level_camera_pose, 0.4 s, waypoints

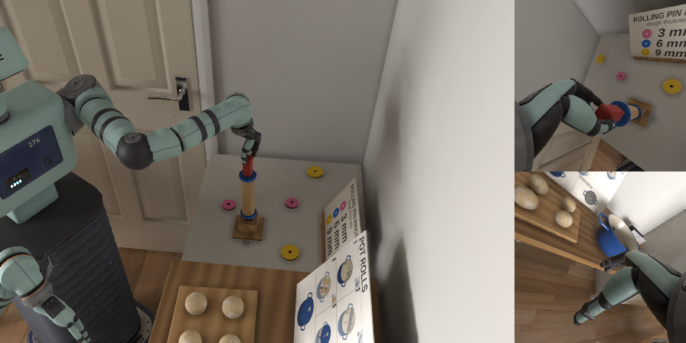R -422 1021 546, 0 100 0, 81 0 -59, 81, tips 13 -10 103, 18 89 104, 3 90 105. L -24 946 1053, -19 94 -28, -51 -34 -79, 13, tips 13 -20 104, 13 -56 105, 5 -36 58. Base. Camera 1262, 0 69 73, 100 0 0
R394755387500600500581500441081t500500500i500500500m500500500 L494736513481594472449466421013t500500500i500500500m500500500 B500500500

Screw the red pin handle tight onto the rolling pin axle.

L494736513466594498406466495000t501481494i503520493m500500496
